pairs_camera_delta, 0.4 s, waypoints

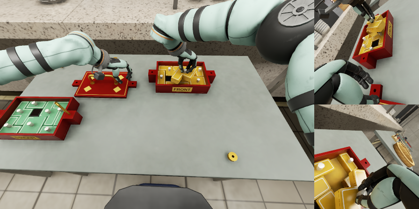R 119 -147 536, 0 56 83, 99 -12 8, 7, tips 13 30 105, 20 49 106, 5 49 105. L -138 -106 530, 1 56 83, -74 56 -37, 22, tips 12 -22 105, 20 -57 106, 5 -57 105. Base. Camera 472, -1 -56 -83

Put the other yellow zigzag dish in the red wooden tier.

R: position x=+37 y=-46 z=+39 rotation rx=+0.4 ry=-16.5 rz=-24.9 grip=-7 thumb thumb_x=+1 thumb_y=+8 thumb_z=-2 index index_x=-1 index_y=-5 index_z=-1 middle middle_x=+0 middle_y=-3 middle_z=-1 | L: position x=+0 y=+0 z=+0 thumb thumb_x=+0 thumb_y=+0 thumb_z=+0 middle middle_x=+0 middle_y=+0 middle_z=+0 | base forward=+0 left=+0 turn_left=+0.0
